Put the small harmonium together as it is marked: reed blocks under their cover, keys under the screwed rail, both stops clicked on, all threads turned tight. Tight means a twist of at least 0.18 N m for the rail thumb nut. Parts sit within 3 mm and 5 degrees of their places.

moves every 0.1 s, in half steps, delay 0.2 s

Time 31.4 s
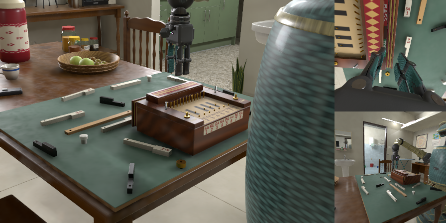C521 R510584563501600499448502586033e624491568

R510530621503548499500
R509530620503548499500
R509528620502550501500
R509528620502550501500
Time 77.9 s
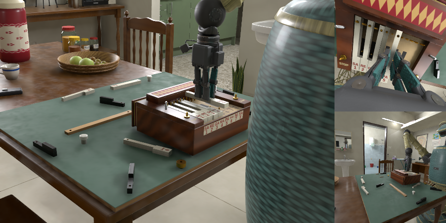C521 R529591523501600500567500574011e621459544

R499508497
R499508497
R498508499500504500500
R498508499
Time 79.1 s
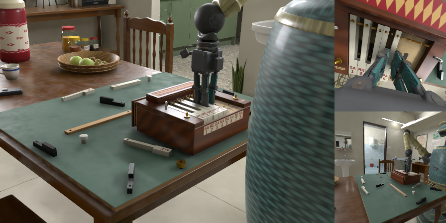C521 R529596523501600500568500573017e617459544

hold
R498486499
R497472498
R488454490
R471446479500498500517
R439460458500490500500
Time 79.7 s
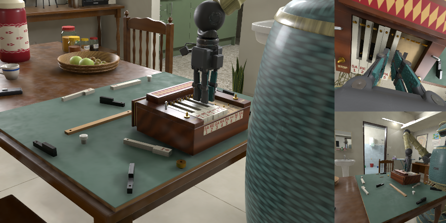C521 R529594523501600500568500573017e619459543

R412484441500482500500
R398502432500478500500
R398506430500478500500
R400506431499476502500
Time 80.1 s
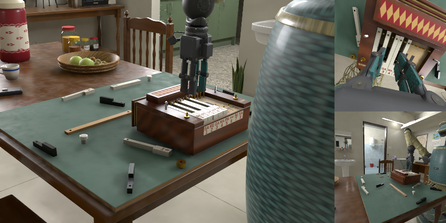C521 R517584515501600500563500578034e610455540

R400510431499476502500e385508476
R414536442499482502500
R432562454499488502500
R462578473499492502500
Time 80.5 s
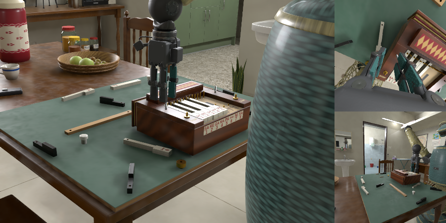C521 R496586500501600500549499587034e585456536

R487578491
R500558500
R503534499
R503516499
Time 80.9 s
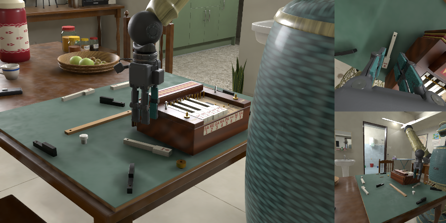C521 R486600494501600500544499590034e565461533

hold
R500500500
hold
R500502500500500500497
R501508498
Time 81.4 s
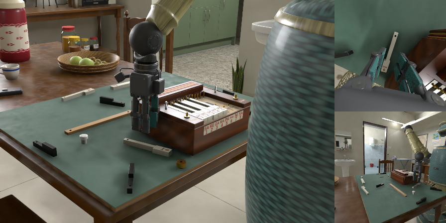C521 R487605494500600500544500590034e563463533

R501518498
R501534498
R501544498
R501546498
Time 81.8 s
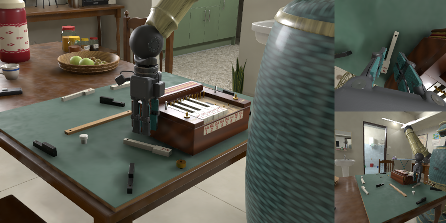C521 R487608494500600500544500590031e561463533

R501538498
R501524498
R501514498
hold
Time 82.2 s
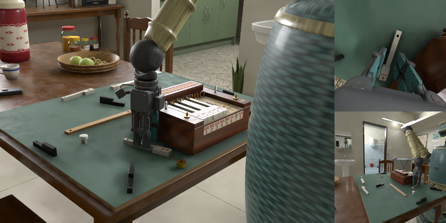C521 R487617494500600500544500590031e555467533

hold
R500500500501502498477
Re497498498
R500500500500500500500
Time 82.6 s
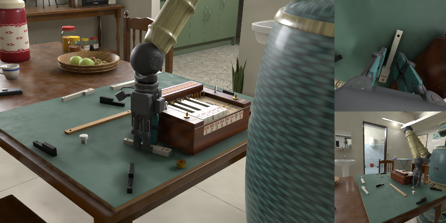C521 R487618494500600500544500590031e554468532

hold
hold
R500500500500500500496
hold
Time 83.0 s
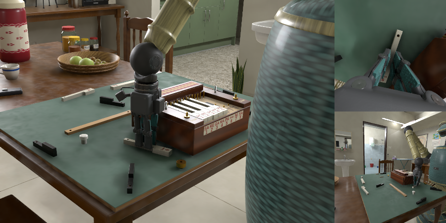C521 R487618494501600500544500590011e553467532

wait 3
R500486500e508492498
R500470500e520486499
R501446498500502500500e538478500
R501424498500504500500e554470504
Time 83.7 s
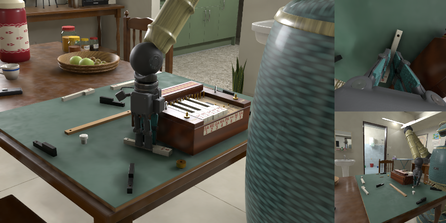C521 R487617494501600500544500590011e554467532

R502398501500506500500e572462503
R509388508500510500500e584460502
R533394523498512499500e603464509
R560414543498512499500e620472517
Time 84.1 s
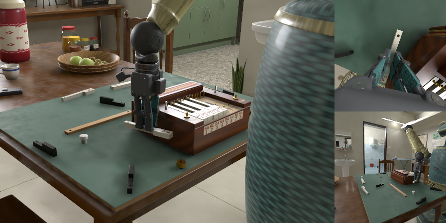C521 R487601494500600500547500588011e565460532

R582448562500512500500e621486526
R593478569501514498500e619498529
R597496574501514498500e616506527
R599502575501512498500e618510523
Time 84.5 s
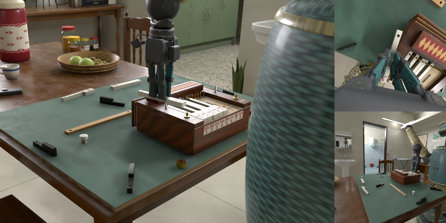C521 R499583502500600500554500584011e590454536

R602504575501512498500
R598508573501512498500
R583518560501512498500
R563528546501510498500
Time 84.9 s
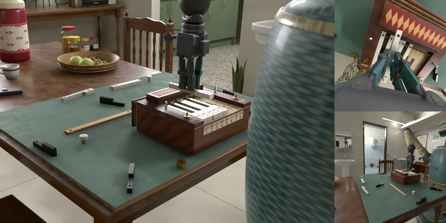C521 R520583518500600500562500579011e616457542

R537530528
R516526512
R503516502
R500506500
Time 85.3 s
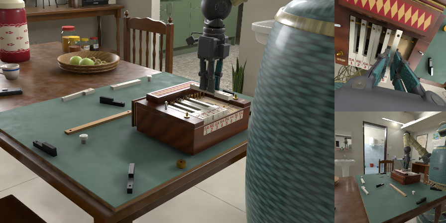C521 R533588528500600499567501574011e631462545

hold
hold
hold
R499502497
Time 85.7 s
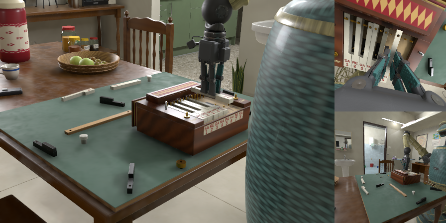C521 R534590529500600500567500574011e630462545

R500504496
R500504496501500498500
R499504497
R499504497
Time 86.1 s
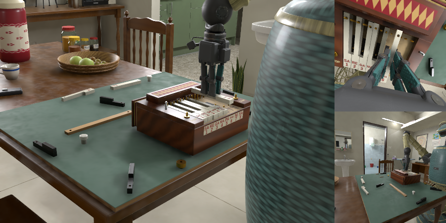C521 R534590528500600500567500574011e630462545

R499504497
R501504498
R500506500
R498506499
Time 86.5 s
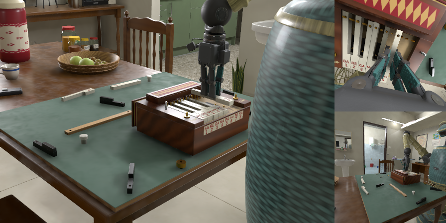C521 R534591528501600500567499574011e628461545

R498506499
R500508500
R501508498
R499508497500502500500
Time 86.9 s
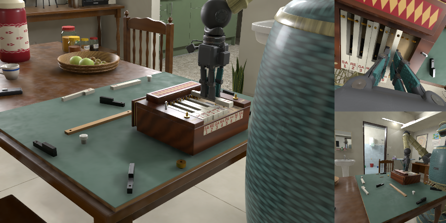C521 R534593528501600500567499574011e627462546

R498508499500504500500
R498508499
R498506499
R501504498
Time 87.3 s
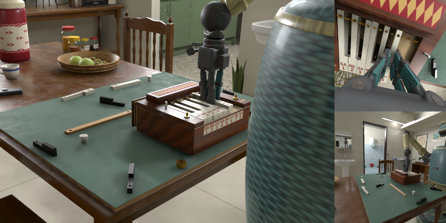C521 R534595528501600500568499573011e626462546

R501502498500500500510
R500500500500502500505
hold
R498498499500500500500
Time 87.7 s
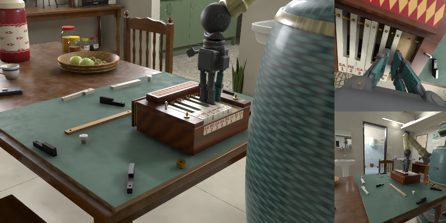C521 R534596528501600500568499573022e625462546

hold
hold
R500500500
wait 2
R500488500
R498472499
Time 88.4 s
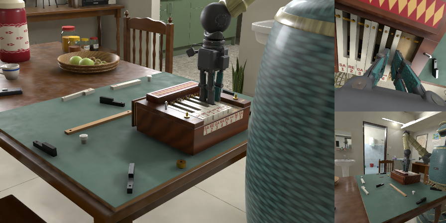C521 R534595528501600500569499573017e625462546

R494448501500496500500
R486432507500490500517
R454438527500484500500
R421458545500476500500
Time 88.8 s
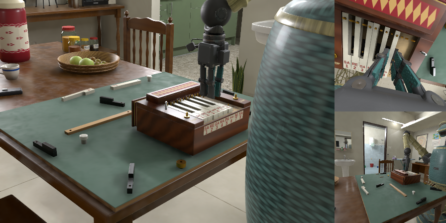C521 R533589528501600500568499574017e629461545

R399490557501466498500
R395514561501458498500
R394526561500454500500
R396528562499454502500
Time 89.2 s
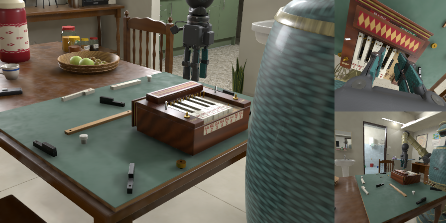C521 R519580536501600500554499584034e623463548

R396528562501454503500
R396528562502454501500e411546528
R396528559502454501500
R393528560502452501500
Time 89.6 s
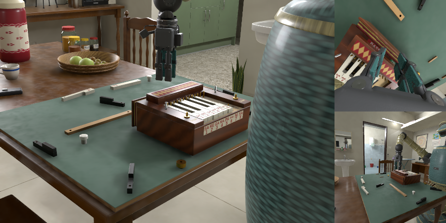C521 R497585550501600500523500597034e604474557

R396528562502454501500
R395528563502454504500
R395528561502452504500
R395528561502452501500
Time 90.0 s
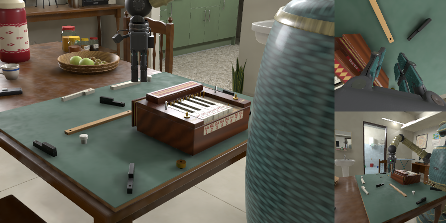C521 R475591563502600500489501599034e584485562

R395530561502454501500
R395530561502454501500e406570492
R395528561503454502500e401572484
R396526559503454502500e398578477
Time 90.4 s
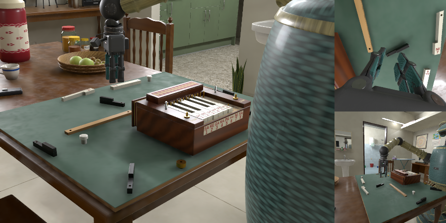C521 R452597576501600499456501590034e565501564

R397528557502458501500e396588469
R402530556502462501500e394590458
R414532549503470502500
R430532538503478502500
